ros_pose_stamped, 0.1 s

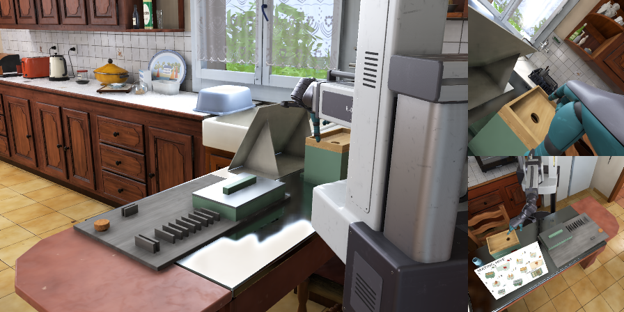R 668 -49 205, 23 -31 -92, 66 -65 39, 65, tips 14 -10 122, 16 103 119, 6 36 87, -9 31 78, -19 32 73. Base. Camera -692 563 550, 93 -21 -29, -22 -98 0
pose: {position: {x: 0.6681, y: -0.0494, z: 0.2048}, orientation: {x: 0.906, y: 0.373, z: 0.050, w: 0.192}}
gripper: {position: 0.0646}
thumb: {thumb_x: 0.0145, thumb_y: -0.0099, thumb_z: 0.1216}
index: {index_x: 0.0159, index_y: 0.1029, index_z: 0.1187}
middle: {middle_x: 0.0059, middle_y: 0.0364, middle_z: 0.0867}
ring: {ring_x: -0.0088, ring_y: 0.0312, ring_z: 0.0783}
little: {little_x: -0.0190, little_y: 0.0321, little_z: 0.0729}
base: {forward: 0.0000, left: 0.0000, turn_left: 0.000}

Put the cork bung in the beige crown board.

pose: {position: {x: 0.6711, y: -0.0489, z: 0.2178}, orientation: {x: 0.906, y: 0.370, z: 0.061, w: 0.196}}
gripper: {position: 0.0650}
thumb: {thumb_x: 0.0145, thumb_y: -0.0102, thumb_z: 0.1215}
index: {index_x: 0.0159, index_y: 0.1031, index_z: 0.1187}
middle: {middle_x: 0.0058, middle_y: 0.0362, middle_z: 0.0873}
ring: {ring_x: -0.0091, ring_y: 0.0311, ring_z: 0.0781}
little: {little_x: -0.0175, little_y: 0.0321, little_z: 0.0722}
